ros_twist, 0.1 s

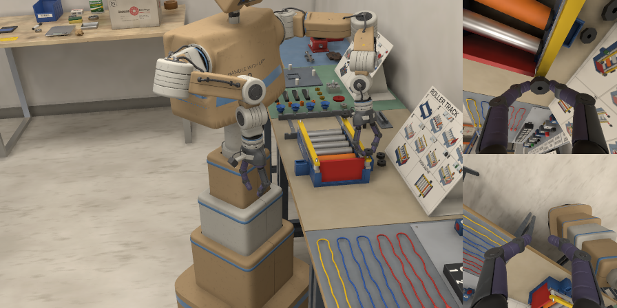R 342 -328 185, 0 0 -100, -98 18 0, 27, tips 0 -22 146, 0 21 147. L 460 152 124, 25 -11 -96, 40 92 0, 25, tips 0 21 145, 0 -20 146. Base. Camera 1089 -1250 995, -58 64 -50, 76 64 -5

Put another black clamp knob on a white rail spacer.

right_twist: {linear: {x: 0.000, y: 0.000, z: 0.000}, angular: {x: 0.00, y: 0.00, z: 0.00}}
right_gripper: {position: 0.027}
right_thumb: {thumb_x: 0.000, thumb_y: 0.000, thumb_z: 0.000}
right_index: {index_x: 0.000, index_y: 0.000, index_z: 0.000}
left_twist: {linear: {x: 0.000, y: 0.000, z: -0.013}, angular: {x: 0.00, y: 0.00, z: 0.00}}
left_gripper: {position: 0.011}
left_thumb: {thumb_x: 0.000, thumb_y: 0.000, thumb_z: 0.000}
left_index: {index_x: 0.000, index_y: 0.000, index_z: 0.000}
cmd_vel: {linear: {x: 0.000, y: 0.000}, angular: {z: 0.00}}
